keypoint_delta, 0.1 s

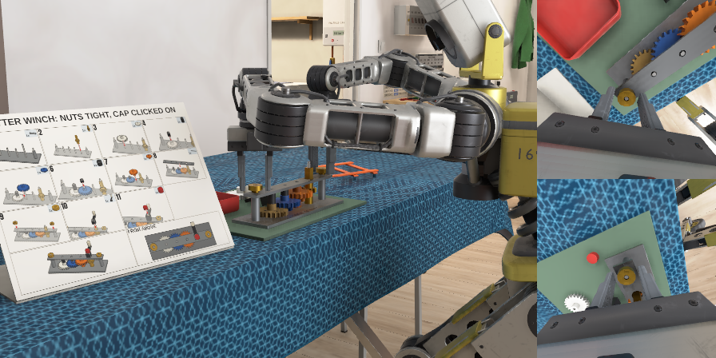R 125 275 1601, 0 100 0, 69 0 -72, 41. L -28 275 1397, 0 100 0, 100 0 1, 41. Base. Camera 367, 0 19 98, 100 0 0

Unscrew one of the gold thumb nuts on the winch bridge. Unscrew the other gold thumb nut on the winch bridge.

R500500500526500515474500485 L500500500493500471507500529
